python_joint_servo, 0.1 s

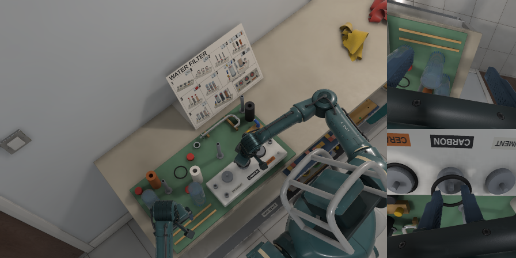R joints 88 21 -94 102 77 -82 67, 449 -22 915, 18 4 -98, -26 97 -1, 29. L joints 104 78 -82 116 103 -109 40, 359 360 1072, -1 0 -100, 1 100 0, 110. Torso joints 382. Base. Camera -39 374 2393, 44 -20 -88, -62 -78 -13
right.servo_j([1.530, 0.370, -1.643, 1.782, 1.342, -1.427, 1.170])
right.gripper.move(0.029)
left.servo_j([1.816, 1.354, -1.425, 2.016, 1.796, -1.903, 0.695])
left.gripper.move(0.110)
torso.move(0.382)
base.move(0.000, 0.000, 0.000)

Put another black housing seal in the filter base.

right.servo_j([1.516, 0.370, -1.652, 1.776, 1.327, -1.416, 1.167])
right.gripper.move(0.030)
